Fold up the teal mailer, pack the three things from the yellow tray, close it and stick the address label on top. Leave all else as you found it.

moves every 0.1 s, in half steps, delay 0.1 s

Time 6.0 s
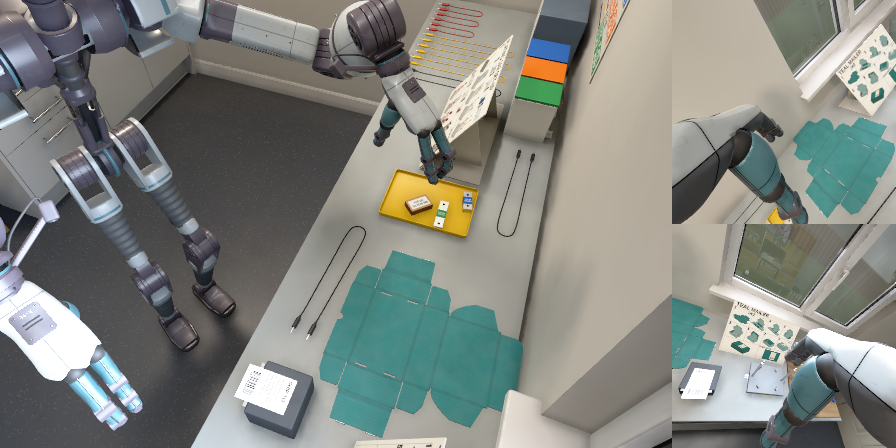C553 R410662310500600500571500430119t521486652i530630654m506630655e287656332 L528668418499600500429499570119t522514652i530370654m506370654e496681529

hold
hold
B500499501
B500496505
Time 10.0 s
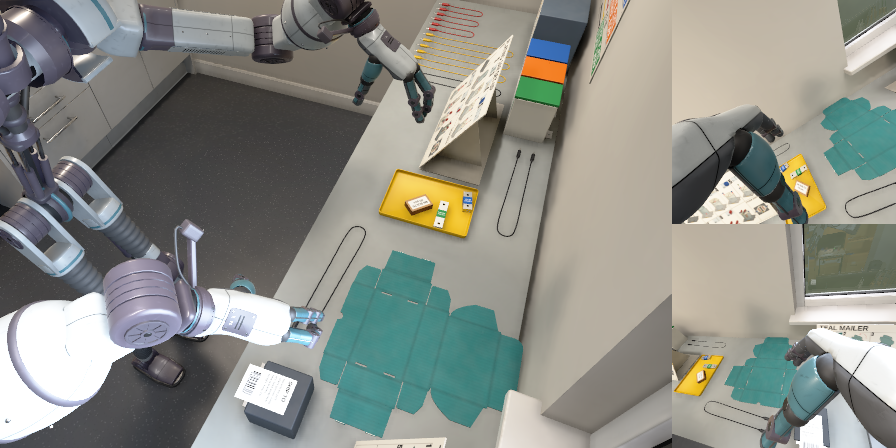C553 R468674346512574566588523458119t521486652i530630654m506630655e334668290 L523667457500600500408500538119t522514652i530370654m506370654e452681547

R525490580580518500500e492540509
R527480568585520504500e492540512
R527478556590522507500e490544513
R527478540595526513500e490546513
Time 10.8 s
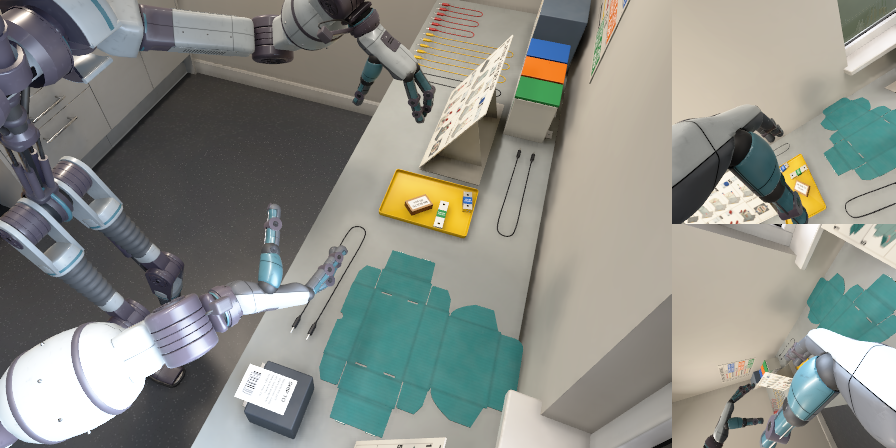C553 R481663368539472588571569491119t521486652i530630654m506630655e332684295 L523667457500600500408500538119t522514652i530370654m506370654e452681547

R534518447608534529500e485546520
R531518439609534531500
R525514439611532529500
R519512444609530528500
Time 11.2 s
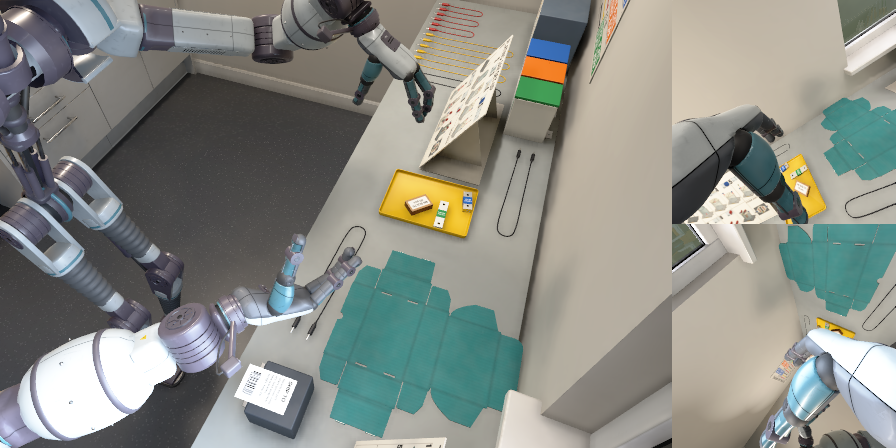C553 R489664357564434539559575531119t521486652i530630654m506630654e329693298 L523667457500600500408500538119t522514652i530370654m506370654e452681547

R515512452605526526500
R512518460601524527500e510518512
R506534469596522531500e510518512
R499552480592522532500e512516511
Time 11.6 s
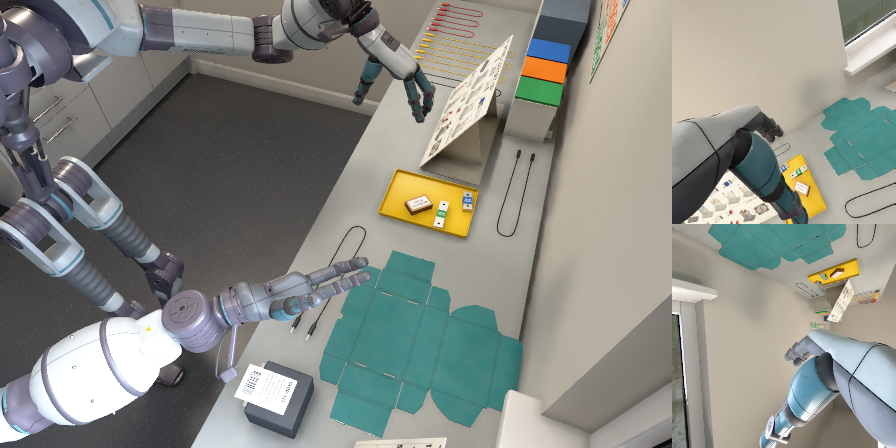C553 R493667344578442477555548568119t521486652i530630654m506630654e330698301 L523667457500600500408500538119t522514652i530370654m506370654e452681547

R493566491589522534500e512516511
R487576503584520535500e512516511
R478580515580520536500e510514512
R473586527574520538500
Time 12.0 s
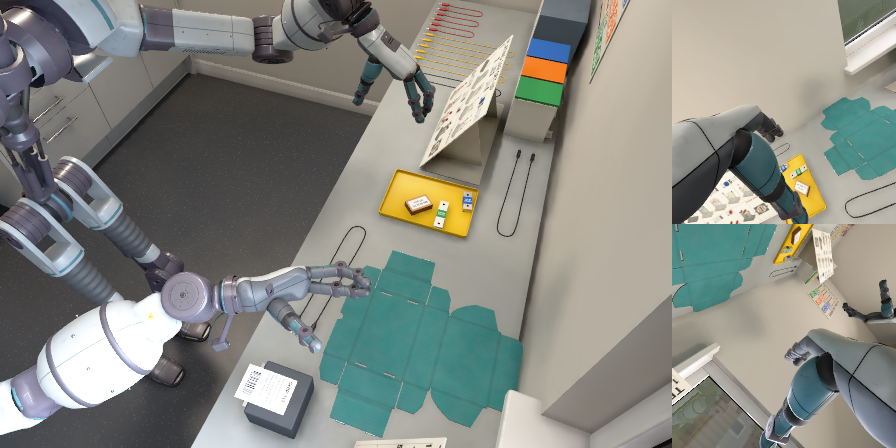C553 R492682340581487442559514580119t521486652i530630654m506630654e332701304 L523667457500600500408500538119t522514652i530370654m506370654e452681547

R463586537570518539500
R458584544564516541500
R453576550558516541500e511508507
R451568554552514540500e512504506
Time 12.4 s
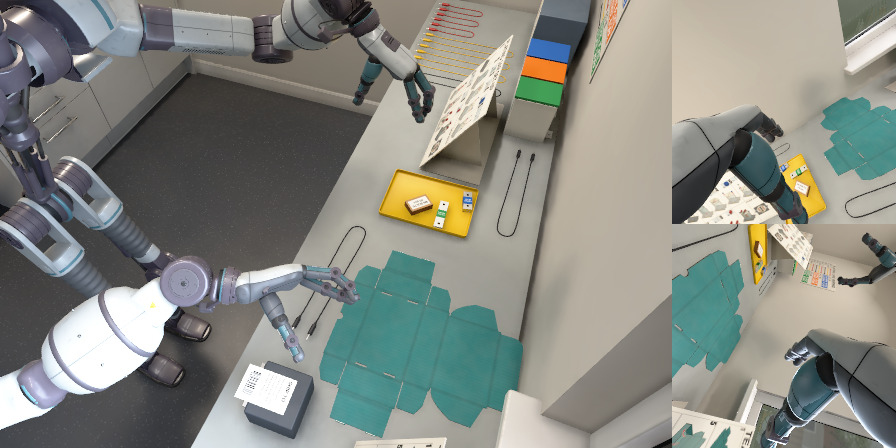C553 R485702346569538439568493573119t521486652i530630654m506630654e333705307 L523667457500600500408500538119t522514652i530370654m506370654e452681547

R445562557547514539500e511506507
R444554555540512537500e509508508
R444546552536510535500e508506507
R448538550532508533500
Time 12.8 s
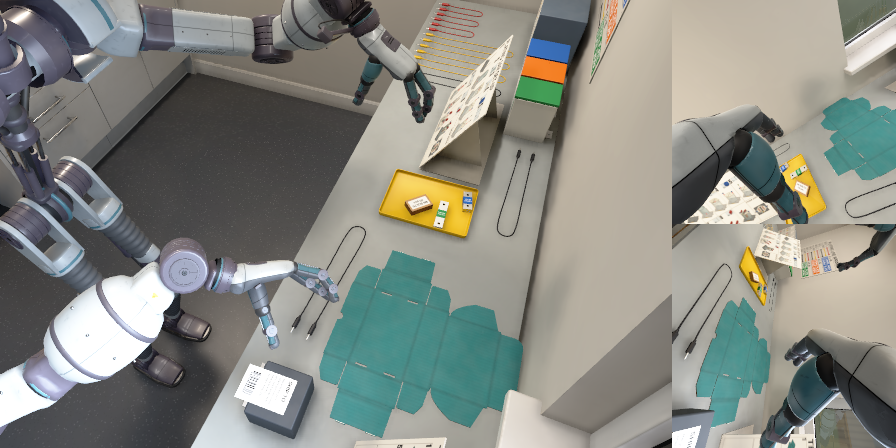C553 R473717358549572451577490563119t521486652i530630654m506630654e335706308 L523667457500600500408500538119t522514652i530370654m506370654e452681547

R451530544527508530500 L500500500
R456524538521508527500
R462520533517506522500
R467514526512504518500
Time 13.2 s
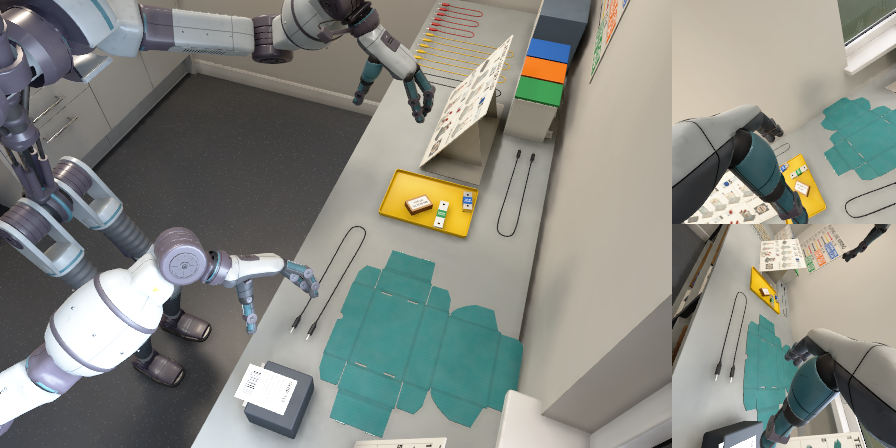C553 R462724368530589465582495557119t521486652i530630654m506630654e336708310 L523667457500600500408500538119t522514652i530370654m506370654e452681547

R475510520510502515500
R484506512507502509500
R492504506
R497502502501500502500
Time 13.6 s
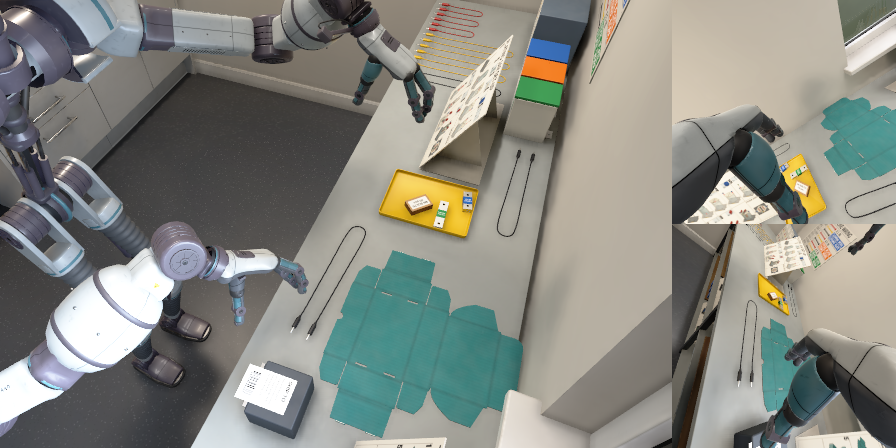C553 R456727372520594471584499555119t521486652i530630654m506630654e336709310 L523667457500600500408500538119t522514652i530370654m506370654e452681547

hold
hold
hold
Rt500502501i500498501m500498500 L490532500501516502500t500498501i500502501m500502500
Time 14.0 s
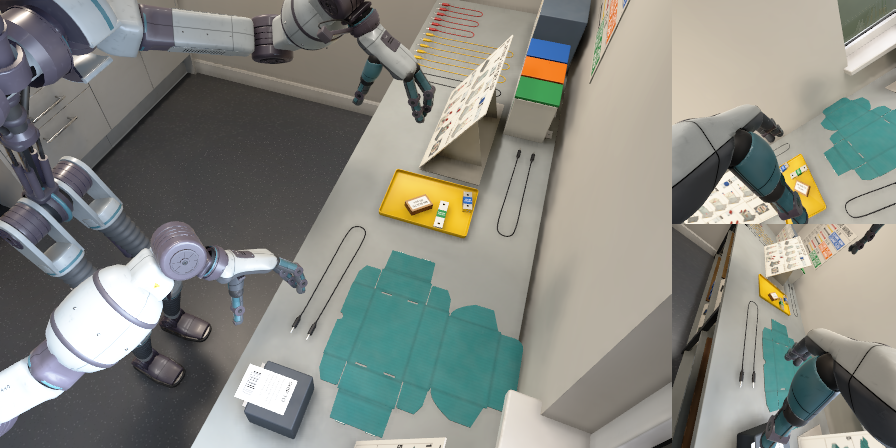C553 R455727373519594471584500555119t521486652i530630654m506630654e336709310 L523667457500600500408500538119t522514652i530370654m506370654e452681547

Rt500505501i500494501m500494500 L479564499505532503500t500495501i500506501m500506500
Rt500508501i500492501m500491500 L473584501507540505500t500492501i500508501m500509500
Rt500510501i500491500m500490500 L474580503505540503500t500490501i500509500m500510500
Rt500510500i500491500m500490500 L474580500505540503500t500490500i500509500m500510500
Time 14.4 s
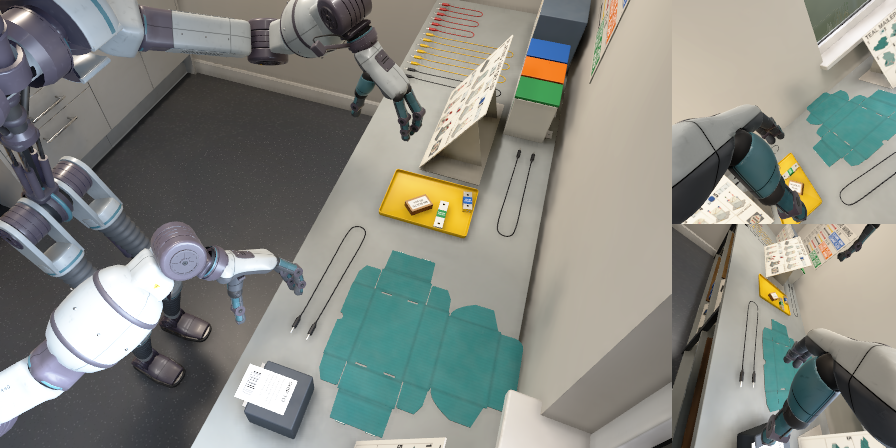C553 R455727373519594471584500555108t522494653i530622655m506623654e336709310 L519679457498600504418496556108t522506653i530378655m506377654e448685551

Rt500511500i500490500m500489500 L473582498507540505500t499490500i500510500m500511500
Rt500510500i500490500m500489500 L475582497505540506500t499490500i500510500m500511500
Rt500511500i500490500m500489500 L476582499505538506500t500489500i500510500m500511500
Rt500511500i500490500m500489500 L476582499505538506500t500489500i500510500m500511500
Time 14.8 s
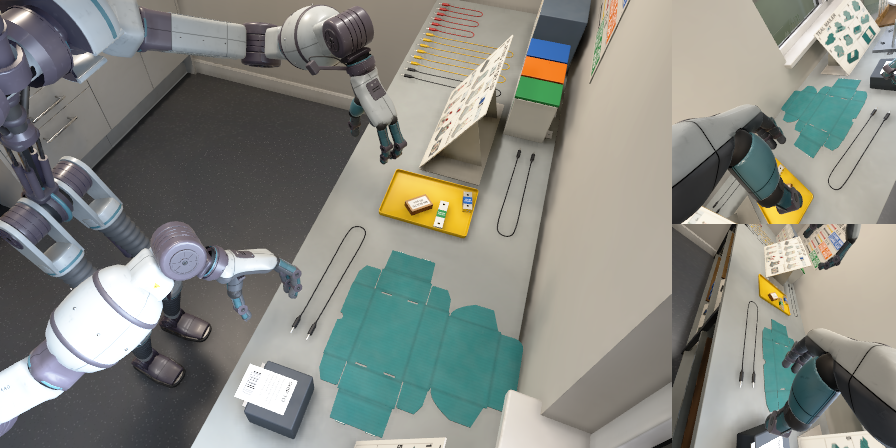C553 R455727373519594471584500555081t522507653i530608655m506609654e336709310 L514696457497600509437491577081t521493653i530392655m506392654e443690556

Rt500510500i500489500m500489500 L476582499505540503500t500490500i500511500m500511500
Rt500509500i500489500m500490500 L476582496505540503500t500491500i500511500m500510500
Rt500509500i500489500m500490500 L476582496507540505500t500491500i500511500m500510500
Rt500509500i500489500m500489500 L478580495505538506500t500491500i500511500m500510500
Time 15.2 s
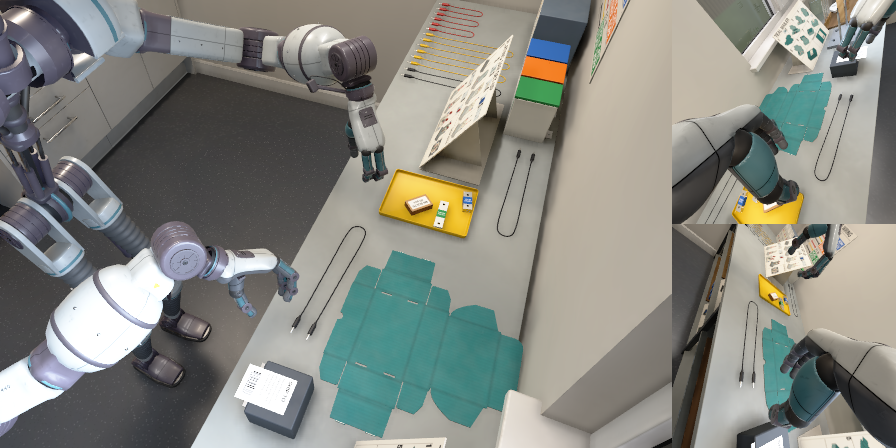C553 R455727373519594471584500555055t522520653i530594655m506595654e336709310 L509712457497599514461486591055t521481653i530406655m506405654e439695558

Rt500509500i500494500m500494500 L478582495505538506500t500491500i500506500m500506500
Rt500509500i500494500m500495500 L483584495505534503500t500491500i500506500m500505500
Rt500503500m500496500 L488586494505532503500t500496500m500504500
Ri500499500m500499500 L495590494504528502500t500496500
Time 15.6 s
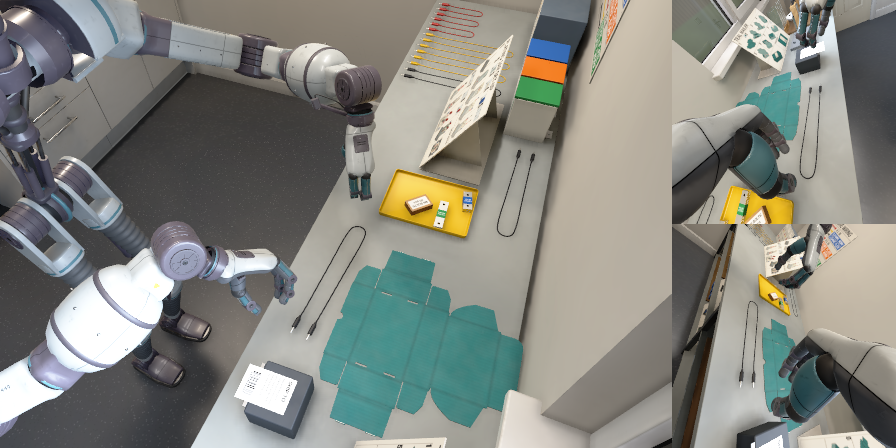C553 R455727373519594471584500555034t522530654i530585655m506586655e336709310 L505729456498598519486481597035t521470654i530415655m506414655e437699556

Rt500504499i500496499m500498499 L499590493503524500500t500496499i500504499
Rt500502500i500499500m500499500 L501594494503522500500t500499500i500500499
Rt500502500i500498500 L503594495503520500500t500499500i500499500
Ri500501500 L504594492503520500500t500501500
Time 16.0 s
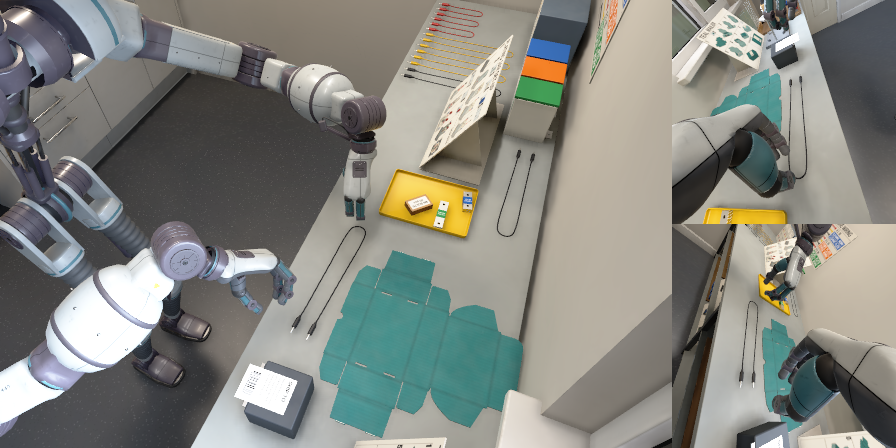C553 R455727373519594471584500555030t522533653i530582655m506583654e336709310 L505748455500598521503479598029t521467653i530418654m506416654e436704553

L505588493503518498500
L502558496502512499500
Ri500501500
hold
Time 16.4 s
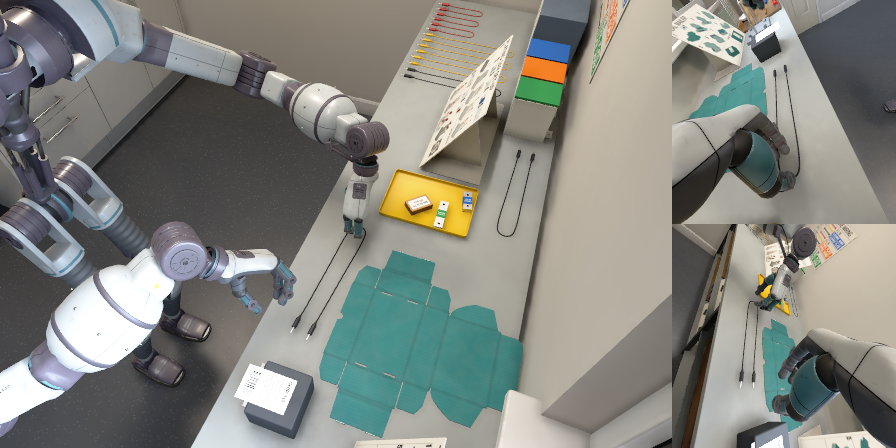C553 R455727373519594471584500555030t522533653i530583654m506583654e336709310 L506763454502597522513478597031t521468653i530416655m506416654e435709548

hold
hold
L500508500
L500522500
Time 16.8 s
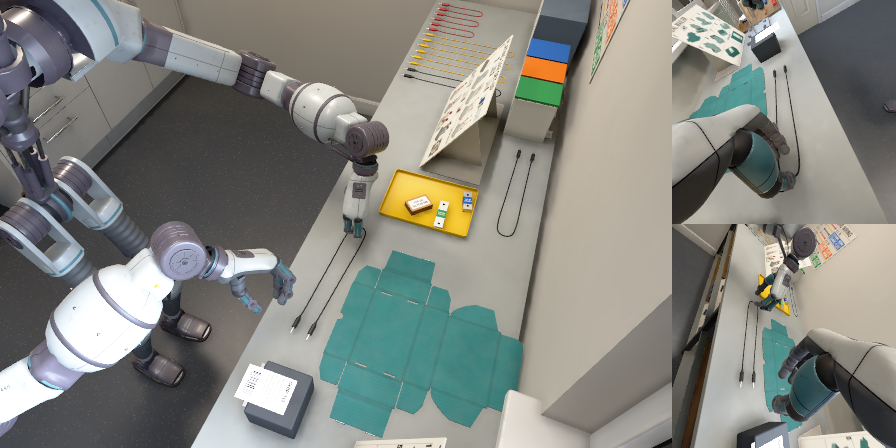C553 R455727373519594471584500555030t522533653i530583654m506583654e336709310 L505762454503597522513478597031t521468653i530416655m506416654e435709548

L500532500502502499500
L500536500
L500528500
L501516504
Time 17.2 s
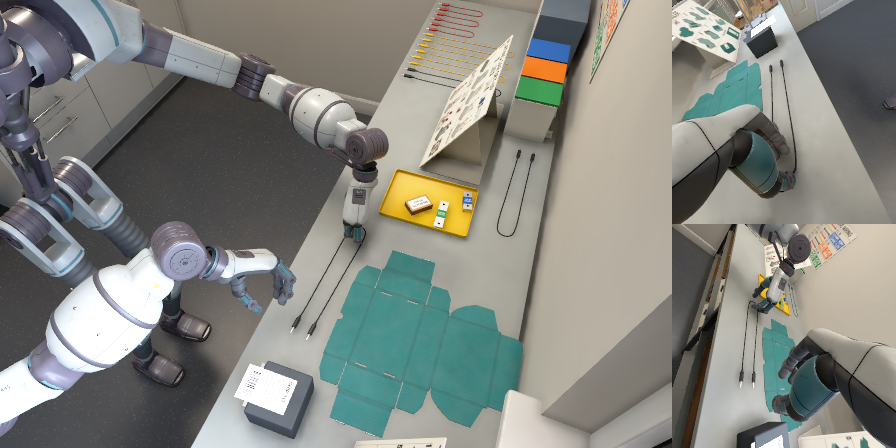C553 R455727373519594471584500555030t522533653i530583654m506583654e336709310 L505769454503597523514477596031t521468653i530416655m506416654e434710547

L505504509
L507502512
L508502519
L512502531
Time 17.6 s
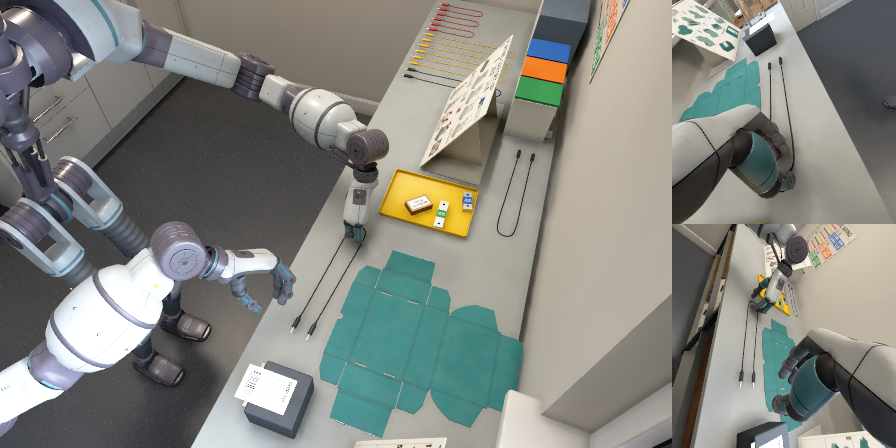C553 R455727373519594471584500555030t522533653i530583654m506583654e336709310 L506770456503597523514477596031t521468653i530417655m506416654e433711547

L514502543
L516504549
L516504559500496500500
L518504567500494500500
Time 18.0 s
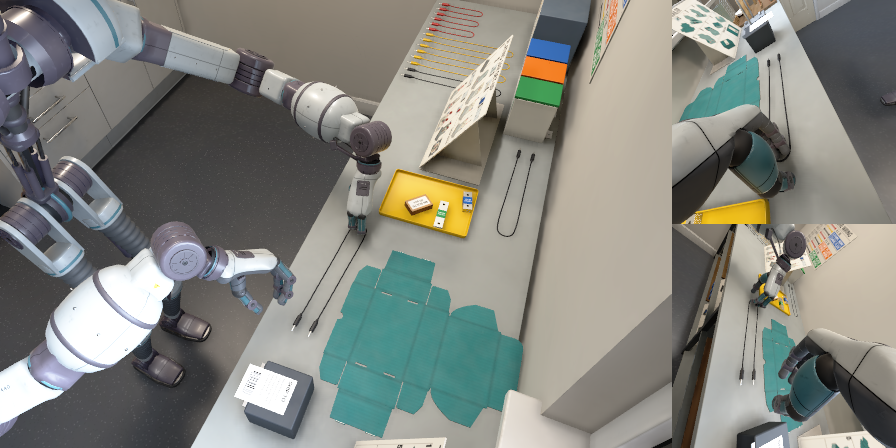C553 R455727373519594471584500555030t522533653i530583654m506583654e336709310 L509770464503597522514477596031t521468653i530417655m506416654e432709551

L518504580500492500500
L519504587500490500500
L520504592502488499500
L521504593502488499500
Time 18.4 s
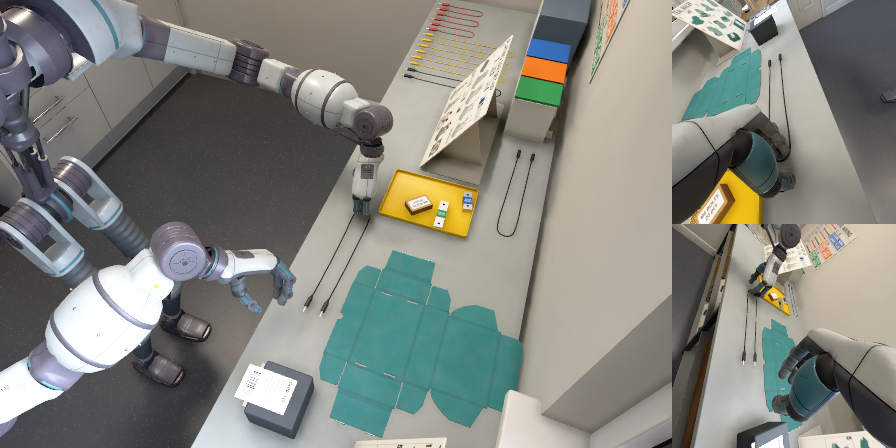C553 R455727373519594471584500555030t522533653i530583654m506583654e336709310 L512770480502598522508478597031t521468653i530417655m506416654e429706560

L521504593503488500500
L522504592501490502500
L526504590502490499500
L531504590502490499500
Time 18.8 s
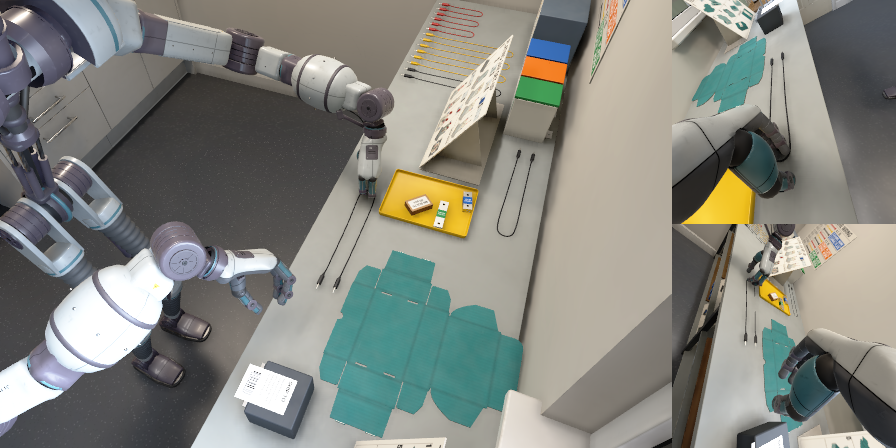C553 R455727373519594471584500555030t522533653i530583654m506583654e336709310 L516770498500598522500478598031t521468653i530417655m506416654e426702568

L533504589502490499500i501500500
L533504589500490500500
L534504588503490500500
L536504589503490500500
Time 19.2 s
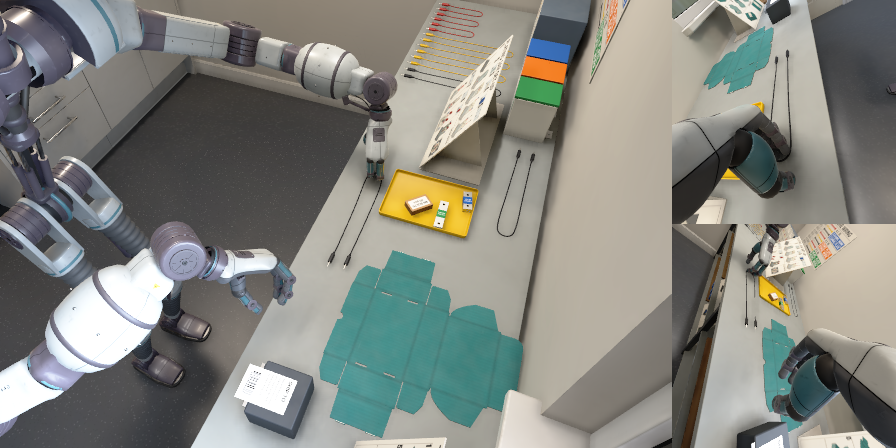C553 R455727373519594471584500555030t522533653i530583654m506583654e336709310 L523770516499598522493478597030t521468653i531417654m506416654e424699573

L534504588502490499500
L533504589502490499500i499500500m499501500
L533504589502490499500
L534504588503490500500
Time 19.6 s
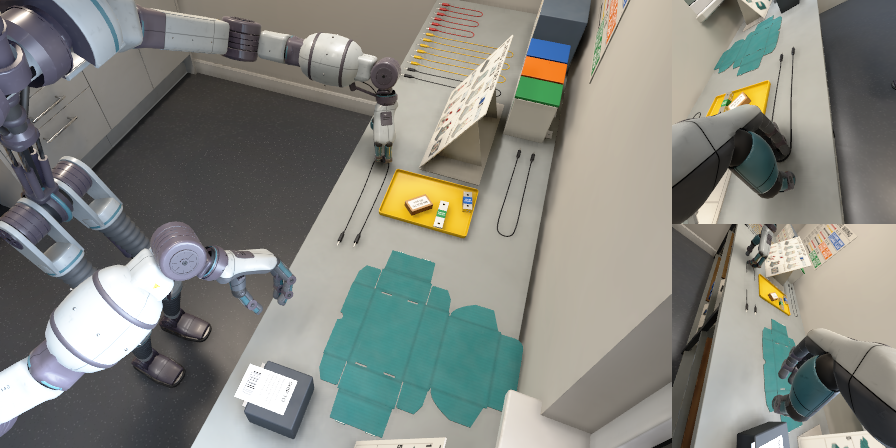C553 R455727373519594471584500555030t522533653i530583654m506583654e336709310 L529770533497598522487478597030t521468653i530417654m505417654e424696575

L533504586503490500500i500499501
L533504586502490499500m501499500
L534506588502492499500
L534506588503492500500
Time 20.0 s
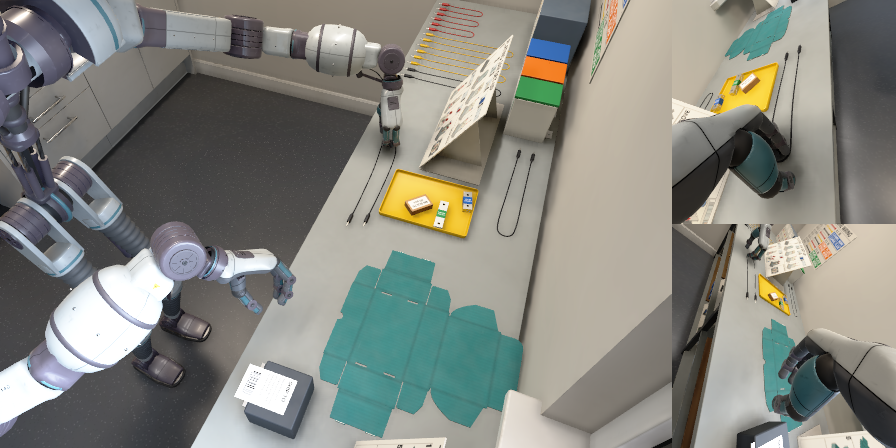C553 R455727373519594471584500555030t522533653i530583654m506583654e336709310 L535770550496598521480478596030t521468653i530417655m506417654e427694574

L534506588503490500500
L534506588503490500500
L528506570504492499500
L516506536504496499500i499498500
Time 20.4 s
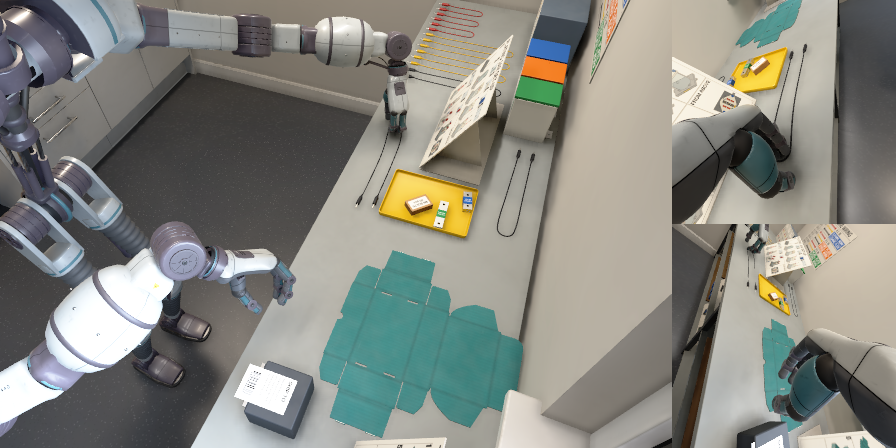C553 R455727373519594471584500555030t522533653i530583654m506583654e336709310 L542770568494598520474479594030t521468653i530417655m506416654e434690568

hold
hold
Li500498500
L501506502
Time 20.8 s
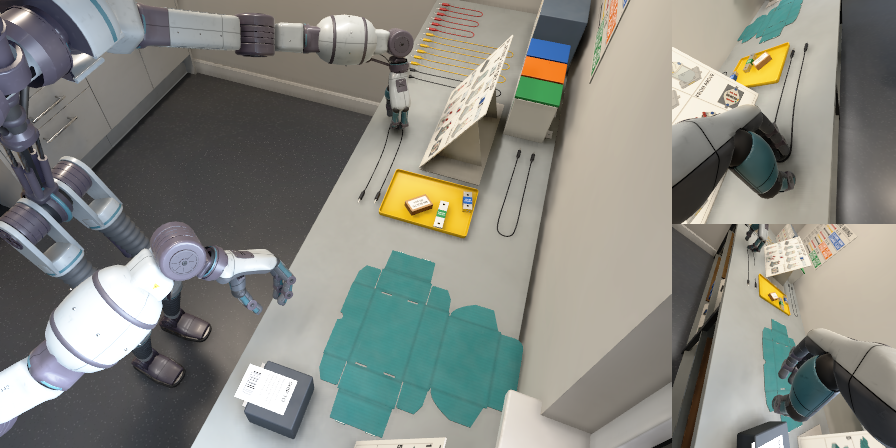C553 R455727373519594471584500555030t522533653i530583654m506583654e336709310 L543770570494597521473478594030t521468653i529417655m506416654e437688566

hold
L498496497
L494474487
L489448470
L481426451i500501500
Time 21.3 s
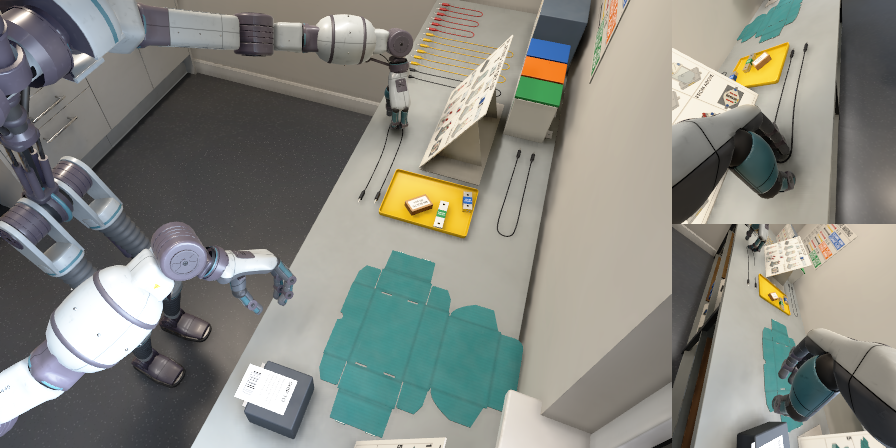C553 R455727373519594471584500555030t522533653i530583654m506583654e336709310 L542768570494597522473477594031t521468653i529416655m506416654e435689568

L474420436
L471420426
L474432416e478484533
L478456405496502501500
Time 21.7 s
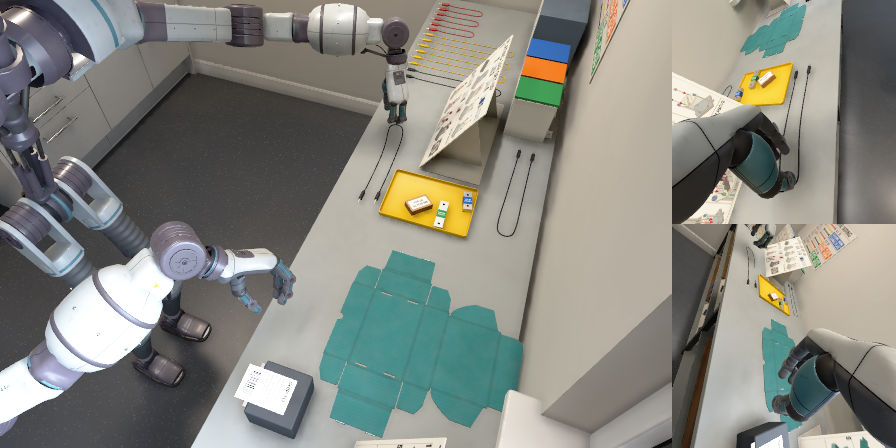C553 R455727373519594471584500555030t522533653i530583654m506583654e336709310 L538753558495597523473476593030t521468653i529417654m506416654e428687578

L482476394496504501500
L484486387496506501500
L484488387
L484490387496504501500
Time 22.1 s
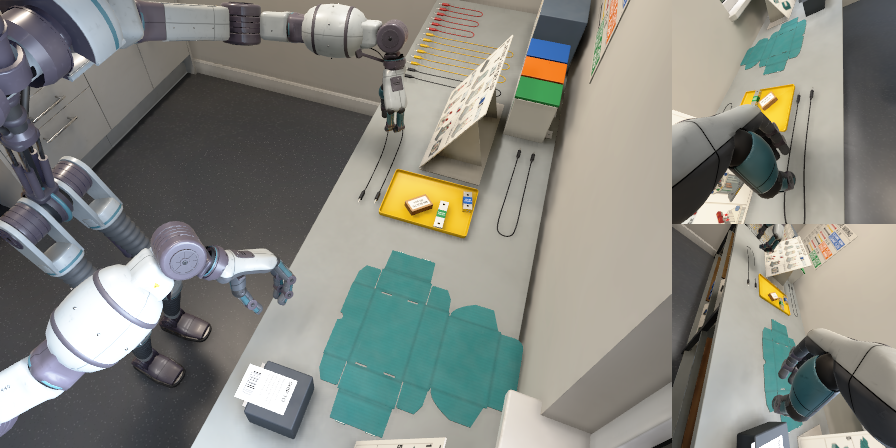C553 R455727373519594471584500555030t522533653i530583654m506583654e336709310 L534746537495597522475478594030t521468653i529417654m506416654e426687579

L484490387496504501500
L484488387497506500500
L484488387497506500500
L484490387497504500500
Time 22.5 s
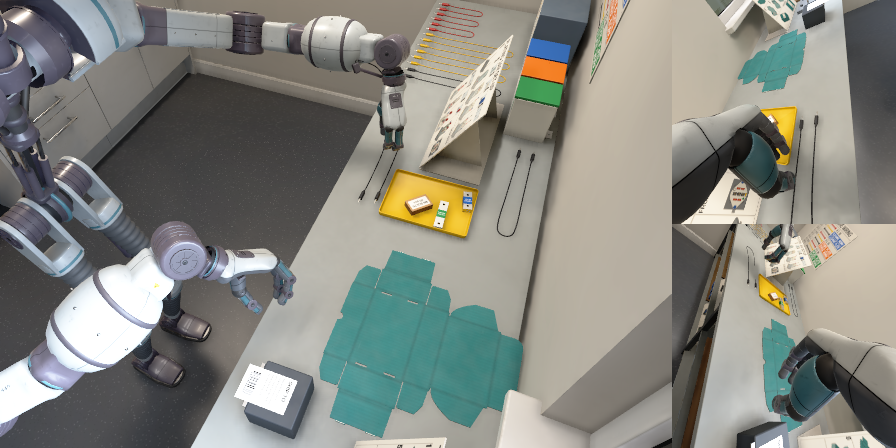C553 R455727373519594471584500555030t522533653i530583654m506583654e336709310 L531744514496598520478479595030t521468653i529417654m506416654e429691573

L484492387497504500500
L486488386496504498500
R514504486500500503500 L491490389496504498500e525514452
R549514458499500506500 L503496388499504496500
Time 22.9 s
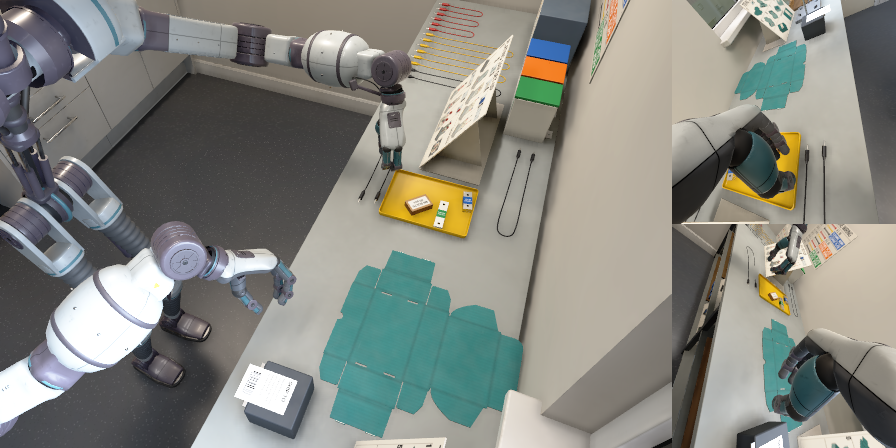C553 R455727373519594471584500555030t522533653i530583654m506583654e336709310 L528741492497598519481481596030t521468653i529417654m506416654e434696564

R580522434500498510500 L517500389501504492500
R592528424500498510500 L525506388500502490500
R591526422500498510500 L528506388500502487500
R589524426499498508500 L528504388502502486500
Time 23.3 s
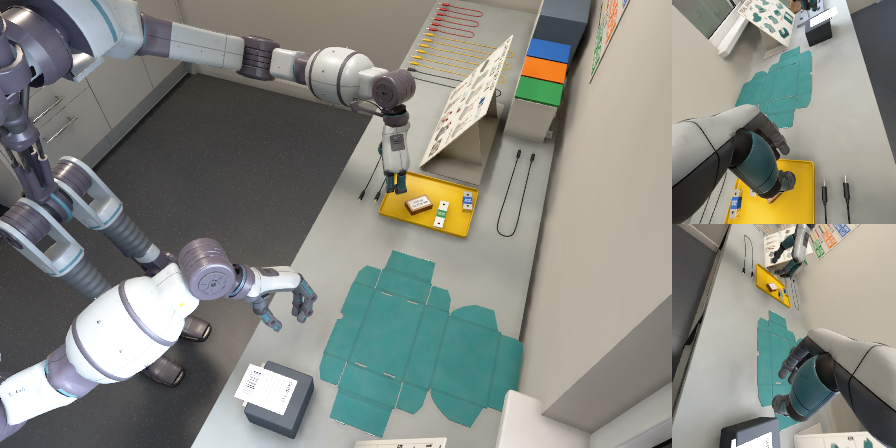C553 R468731362514595471583505556030t522533653i530583654m506583654e344706311 L531741469502598519482481597030t521468653i529417654m506416654e440699551

R589522426499498508500 L527502389502502486500
R589524426499498508500 L529504389502502486500
R590526423499498508500 L529506389502502486500
R591526425497498510500 L531506388502502486500
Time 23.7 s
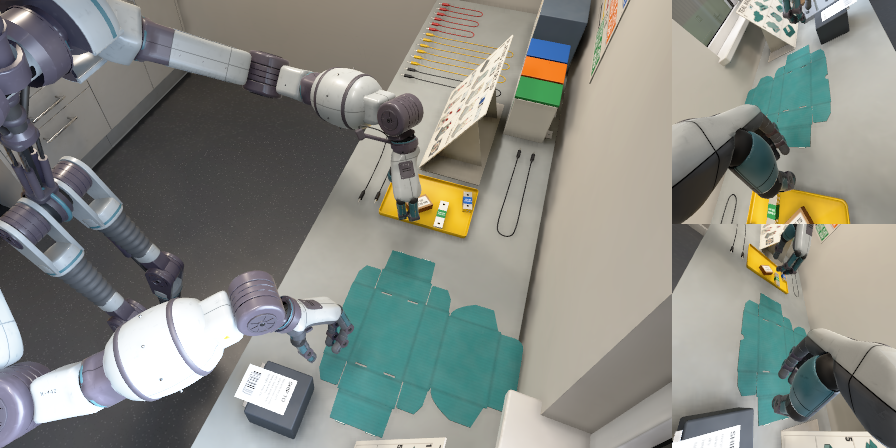C553 R486736347507596471582511557030t522533653i530583654m506583654e357702314 L537742447511597521482481597030t521468653i529417654m506416654e447701534

R589530426496496508500 L530510394501504489500
R586538434498496507500 L534518401501504489500
R579554442497494505500 L543538422503506490500
R577566452494492505500 L554564449505510493500
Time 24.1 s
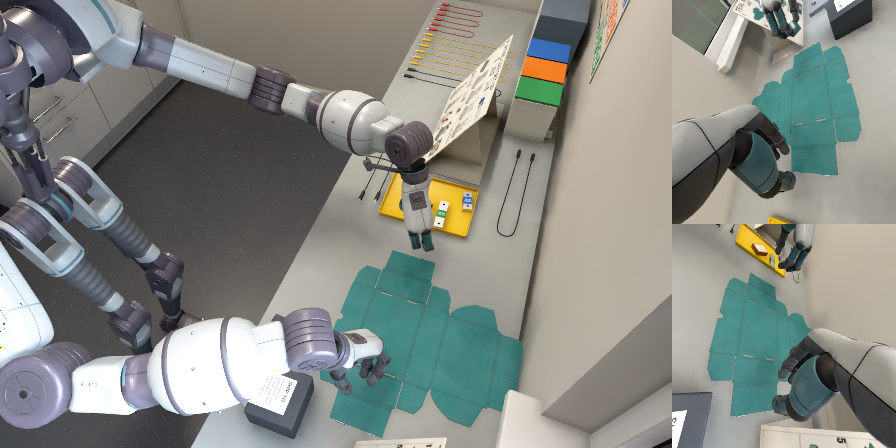C553 R504742332501596471579517558030t522533653i530583654m506583654e374697321 L544743425518596522483481597030t521468653i529417654m506416654e452700515

R570574459494488505500 L562582471506512498500
R563576467495488504500 L559584481504512499500
R553572473494490502500 L553578483504512499500
R533548484494494499500 L534550491
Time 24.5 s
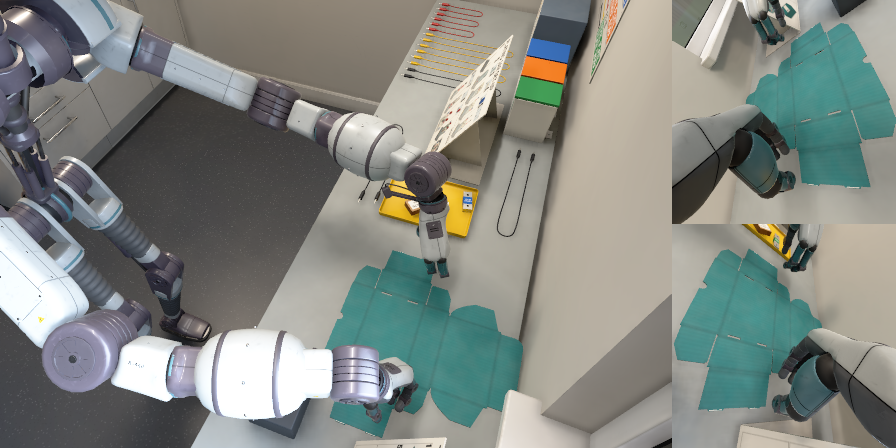C553 R518757323499595470574521564030t522533653i530583654m506583654e391691334 L556757417521595524490478597030t521468653i529417654m506416654e455696496

R513520494496496498500 L513520497
hold
hold
hold
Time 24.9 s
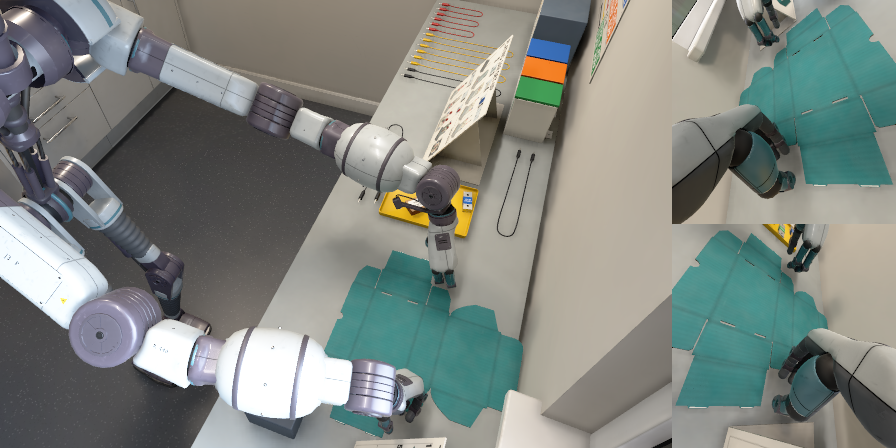C553 R522763321499595468572523565030t522533653i530583654m506583654e398688341 L560763416522594524493477597030t521468653i529417654m506416654e456693487

hold
hold
R502502499 L503502500
hold
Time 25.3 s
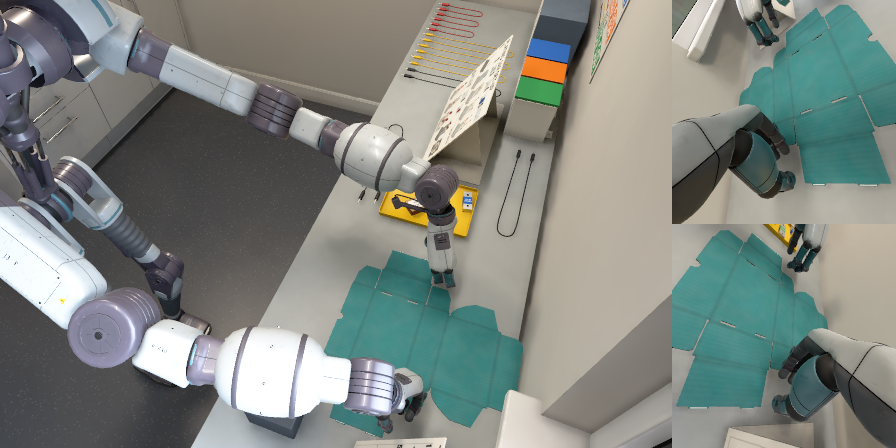C553 R522763321500595468572523565030t522533653i530583654m506583654e398689341 L560764416523594524493477597030t521468653i529417654m506416654e455693487

R501500502
hold
L500502500
hold
